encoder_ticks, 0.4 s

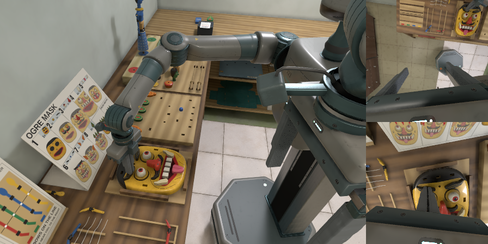R joints 94 3 -109 66 -78 74 -86, 688 43 40, 1 0 -100, -55 -84 -1, 3. L joints 6 130 21 107 137 -99 26, 374 435 468, 0 0 -100, 0 -100 0, 128. Torso joints 669. Base. Camera 564 604 795, -9 -73 -68, -99 11 2
3118,2079,806,2796,1155,2890,1069,3,2116,3530,2282,3264,3606,918,2349,128,669,0,0,2048

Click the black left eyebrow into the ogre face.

3171,2153,806,2929,1166,2898,1253,8,2123,3530,2282,3266,3608,914,2351,128,669,0,0,2048
